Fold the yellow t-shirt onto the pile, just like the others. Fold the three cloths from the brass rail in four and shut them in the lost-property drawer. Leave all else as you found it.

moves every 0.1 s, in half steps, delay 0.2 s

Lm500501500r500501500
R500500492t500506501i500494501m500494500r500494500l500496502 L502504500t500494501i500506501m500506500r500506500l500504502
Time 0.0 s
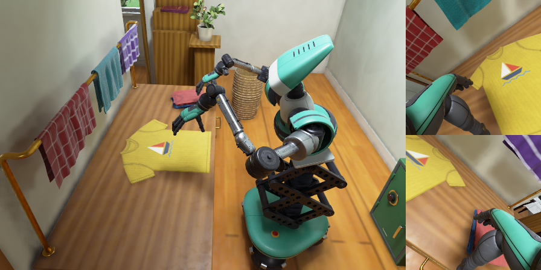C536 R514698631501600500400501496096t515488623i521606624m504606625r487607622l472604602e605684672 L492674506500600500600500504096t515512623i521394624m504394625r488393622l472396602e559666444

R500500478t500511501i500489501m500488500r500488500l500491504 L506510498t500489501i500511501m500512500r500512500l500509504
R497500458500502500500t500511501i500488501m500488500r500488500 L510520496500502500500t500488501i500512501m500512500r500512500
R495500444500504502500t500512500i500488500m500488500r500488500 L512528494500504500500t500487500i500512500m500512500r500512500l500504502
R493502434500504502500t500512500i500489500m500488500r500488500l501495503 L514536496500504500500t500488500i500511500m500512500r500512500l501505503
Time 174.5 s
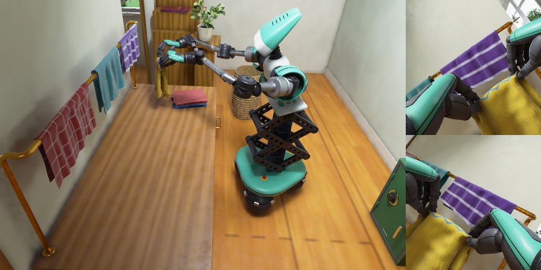C536 R443659672441569458438428470000t515538625i519554626m505553627r488547622l472550609e544678752 L449657641428569510569572502001t516463625i522447626m505447626r487453622l472451609e557656573

hold
hold
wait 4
R504506502 L504506502
R508514502e506500512 L506514504
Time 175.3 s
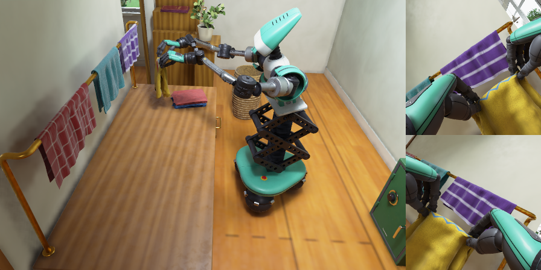C536 R443658672441569458438428470000t515538625i519554626m505553627r488547622l472550609e544678752 L449657641428569510569572502001t516463625i522447626m505447626r487453622l472451609e557656573

R510524504e510506516 L510524504
R514526506 L514528506
R518530508 L520530506
R524528508 L524528508
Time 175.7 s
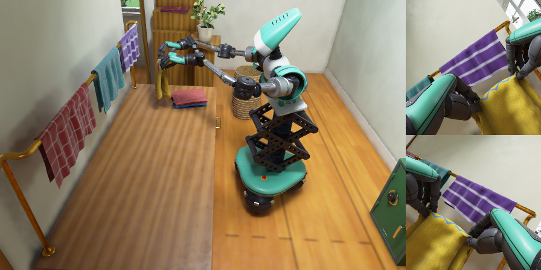C536 R444663673441569458438428470000t515538625i519554626m505553627r488547622l472550609e546679754 L451661642428569510569572502001t516463625i522447626m505447626r487453622l472451609e557658572

R528524508 L528524508e506506488
R532522508 L532522510e506500490
R534518508 L534518510e506500490
R538518507 L538518509500500498500e506508488
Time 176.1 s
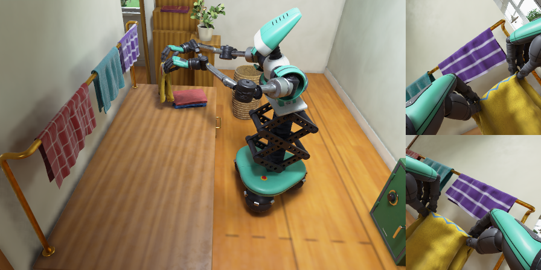C536 R450668675440569458438428470000t515538625i519554626m505553627r488547622l472550609e549683759 L456667643428568510569572502001t516463625i522447626m505447626r487453622l472451609e558660570

R538518509 L538520507e506510488
R536518509 L538518507e506506490
R536518507 L536518509
R534524508 L534522510
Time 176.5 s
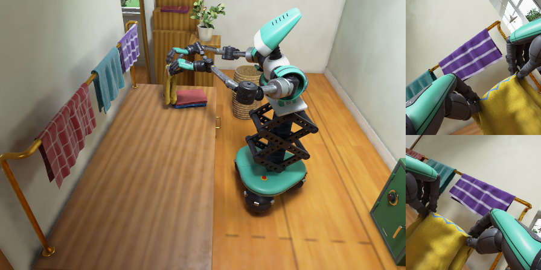C536 R457672676440569458438428470000t515538625i519554626m505553627r488547622l472550609e554685764 L464671645428569510569572502001t516463625i522447626m505447626r487453622l472451609e560661567

R532524508 L532524508
R532524508 L532524508
R532524508 L532524508
R532526508 L532526508
